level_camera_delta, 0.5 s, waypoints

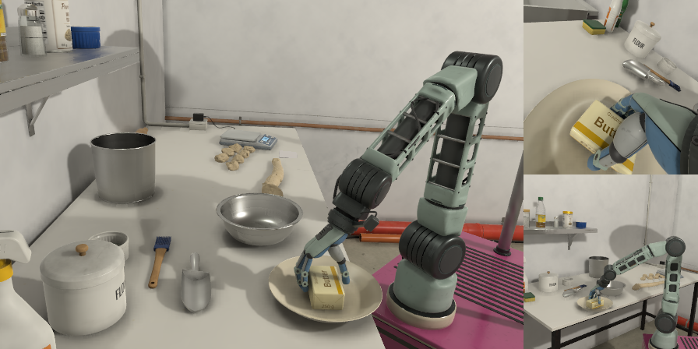R 153 495 742, 19 97 -17, -98 18 -7, 70, tips 13 -2 105, 18 80 105, 3 82 105, -10 82 102, -22 76 91. Camera 1392, 2 34 94, 100 -5 0

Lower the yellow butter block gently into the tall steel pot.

R500500500500500500488t500502500i500492500m500491500r500490500l499500500
